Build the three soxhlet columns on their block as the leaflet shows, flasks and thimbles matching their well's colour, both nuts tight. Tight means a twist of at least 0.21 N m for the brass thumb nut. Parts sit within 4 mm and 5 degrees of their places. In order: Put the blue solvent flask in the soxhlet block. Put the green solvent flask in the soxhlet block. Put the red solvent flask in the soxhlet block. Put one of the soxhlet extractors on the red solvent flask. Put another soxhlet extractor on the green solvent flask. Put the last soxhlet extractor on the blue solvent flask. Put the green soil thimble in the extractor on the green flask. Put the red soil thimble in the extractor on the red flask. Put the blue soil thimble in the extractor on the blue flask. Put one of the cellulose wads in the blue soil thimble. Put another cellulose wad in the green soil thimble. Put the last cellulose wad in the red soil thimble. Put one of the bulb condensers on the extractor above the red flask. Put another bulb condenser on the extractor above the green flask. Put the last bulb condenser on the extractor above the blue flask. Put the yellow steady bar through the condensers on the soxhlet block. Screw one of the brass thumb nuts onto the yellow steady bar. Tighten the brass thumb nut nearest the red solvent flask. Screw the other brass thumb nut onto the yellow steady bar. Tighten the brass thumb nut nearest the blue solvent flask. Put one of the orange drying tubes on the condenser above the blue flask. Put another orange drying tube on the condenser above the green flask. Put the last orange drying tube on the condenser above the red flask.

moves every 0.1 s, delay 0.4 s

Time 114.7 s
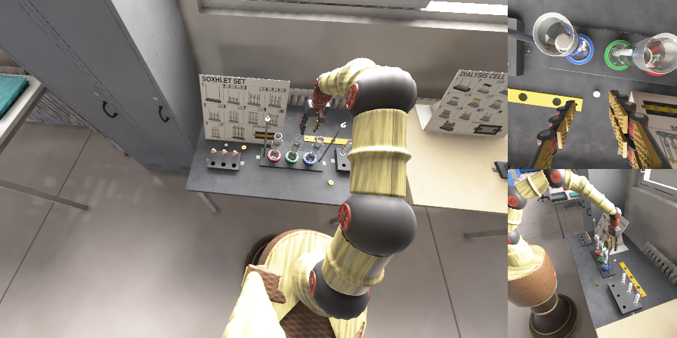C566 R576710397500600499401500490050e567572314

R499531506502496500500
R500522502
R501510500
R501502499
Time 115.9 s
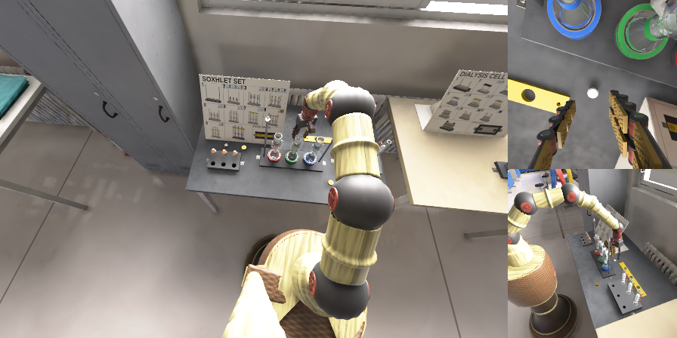C566 R573738405500600500403500475050e567596328

hold
hold
R500497499500500500479
hold
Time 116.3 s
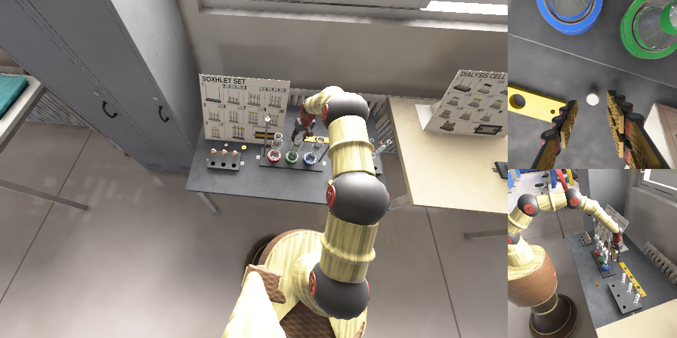C566 R573747405500600500403500475040e567603330

hold
hold
hold
hold
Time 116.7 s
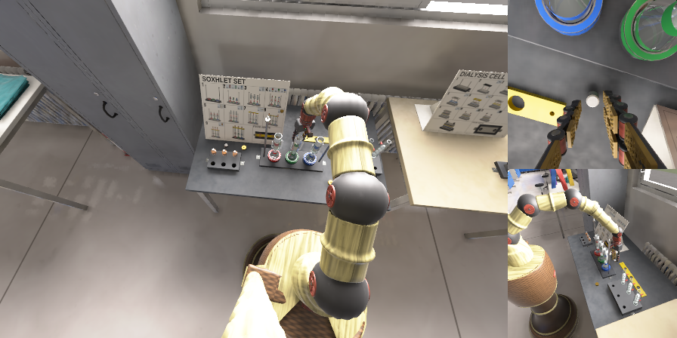C566 R573747405500600500403500475029e567603330

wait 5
R500498498
hold
hold
hold
R500486499
R500471498
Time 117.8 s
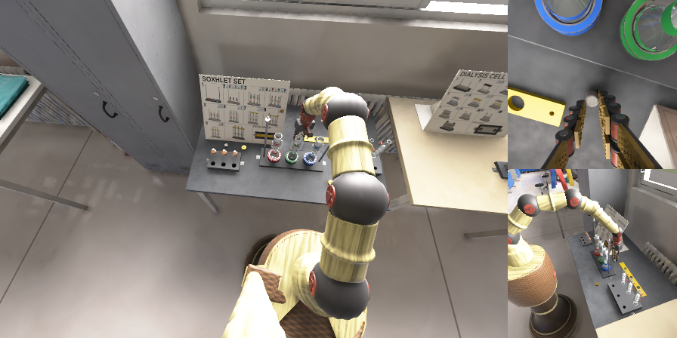C566 R573747405500600500403500475019e567603330

R499457495500503500500
R498451492500506500500
R497448490500508500500
R496448488499508501500
R495448486499508501500
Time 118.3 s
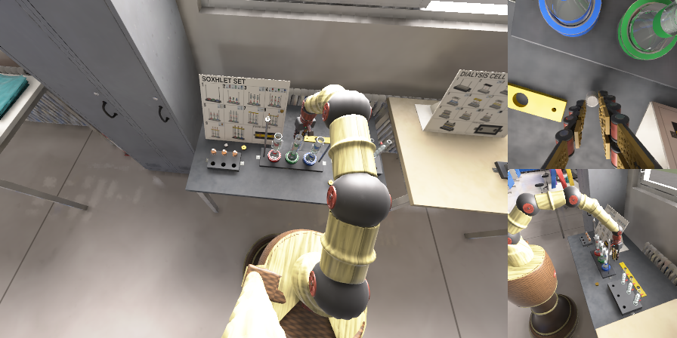C566 R573742405500600500403500475019e567599328

R494448486499508500500
R494448485499508500500
R493448485499507500500
R493449483499507500500
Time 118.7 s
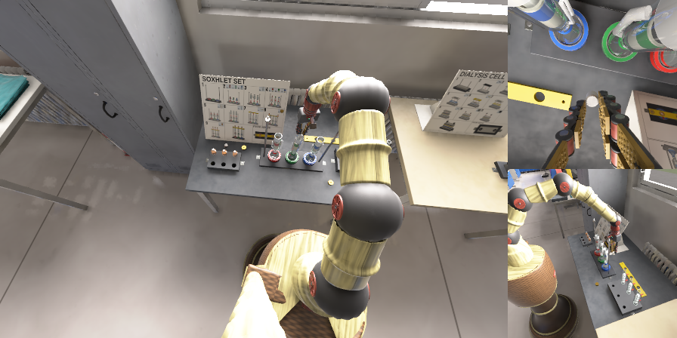C566 R572721401500600501401500486019e566582321

R492451480499508500500
R490458475499508501500
R488468471499507501500
R488485473
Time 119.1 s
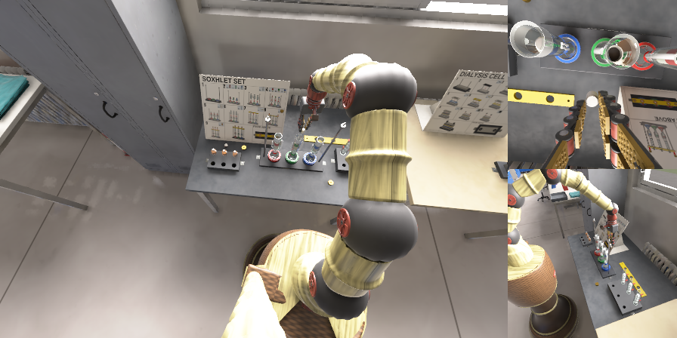C566 R569699396500600501400500497019e563567310

R490500478499502500500
R495512486
R499515494
R500510497
